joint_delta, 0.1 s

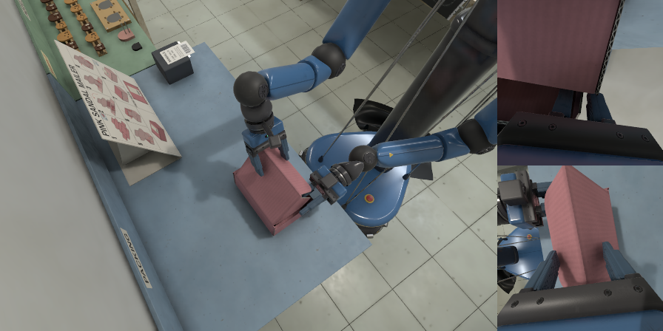R joints -10 34 85 27 -112 111, 601 -30 971, -1 43 -91, 100 1 0, 73. L joints -23 -6 98 -65 -27 67, 595 96 909, 99 3 -15, -3 100 -2, 26. Torso joints 667. Base. Camera 821 230 1657, -21 -38 -90, -84 54 -3

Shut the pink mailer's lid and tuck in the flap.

R499499500498502500499 L494484518498493502500 B500500500
